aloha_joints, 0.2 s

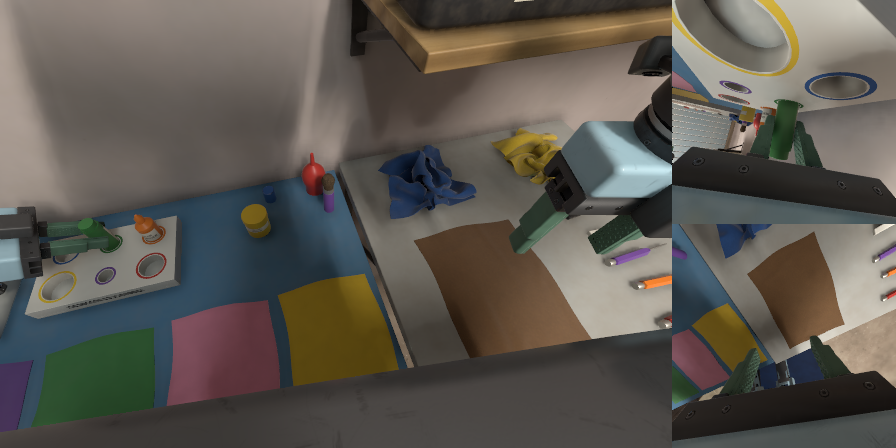R joints 131 64 -73 142 114 -102 89, 314 -250 232, 2 0 -100, -15 -99 0, 70. L joints 95 76 -89 89 -29 45 -91, 526 367 39, 36 -76 -53, 90 43 0, 26. Torso joints 368. Base. Head -8 56. Camera 198 -10 477, 55 -8 -83, -14 -99 0
[1.657, 1.327, -1.549, 1.561, -0.513, 0.783, -1.592, 0.24, 2.291, 1.121, -1.272, 2.471, 1.992, -1.787, 1.555, 0.64, 0.368, 0.000, 0.000, 0.000, -0.139, 0.976]

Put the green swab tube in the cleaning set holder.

[1.651, 1.329, -1.545, 1.563, -0.505, 0.778, -1.606, 0.48, 2.291, 1.121, -1.272, 2.471, 1.992, -1.787, 1.555, 0.64, 0.368, 0.000, 0.000, 0.000, -0.140, 0.975]
